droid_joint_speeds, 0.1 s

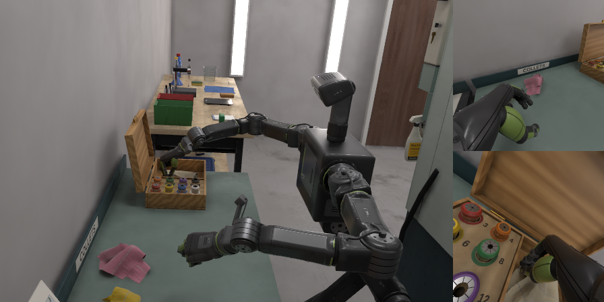R joints 84 58 -90 87 -121 52 -134, 610 -349 56, 7 -1 -100, 99 -10 7, 0, tips 17 39 125, 25 48 125, 6 47 125, -10 42 56, -22 41 51. L joints 71 87 -70 101 -61 47 -174, 465 349 145, -1 -57 -82, -99 12 -6, 39, tips 15 -20 124, 23 -74 125, 6 -74 125, -10 -40 66, -21 -39 60. Torso joints 394. Base. Camera 484 1286 792, -7 -93 -35, -100 5 7

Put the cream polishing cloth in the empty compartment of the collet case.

[0.01, -0.03, 0.00, -0.02, 0.00, 0.01, 0.00, 0.91, -0.012, -0.148, 0.019, 0.005, 0.099, 0.009, -0.001, 0.056, 0.005, 0.000, 0.000, 0.000, 0.000, 0.000, 0.000, 0.00, 0.00, 0.00, 0.00, 0.00, 0.00, 0.00, 0.59, 0.000, 0.000, 0.000, 0.000, 0.000, 0.000, 0.000, 0.000, 0.000, 0.000, 0.000, 0.000, 0.000, 0.000, 0.000, 0.000, 0.000, 0.000, 0.00]
